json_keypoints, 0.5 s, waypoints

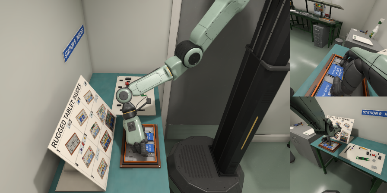R 485 319 9, -37 2 -93, 0 100 2, 29, tips 22 23 129, 22 89 131, 8 52 89, -13 48 80. Camera 526 906 761, -4 -79 -61, -100 3 3
{"arm": {"points": [528.5, 316.0, 120.2, 484.6, 294.3, 8.0, 484.8, 343.2, 9.1], "thumb": [21.9, 22.8, 128.6], "index": [21.8, 89.4, 130.7], "middle": [8.0, 52.3, 89.2], "ring": [-13.3, 48.4, 79.6]}}

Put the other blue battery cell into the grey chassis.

{"arm": {"points": [527.4, 317.7, 128.6, 483.6, 298.6, 16.9, 484.0, 337.2, 16.8], "thumb": [22.0, 31.2, 128.1], "index": [22.7, 81.2, 129.9], "middle": [8.0, 52.3, 88.3], "ring": [-13.3, 48.4, 78.6]}}
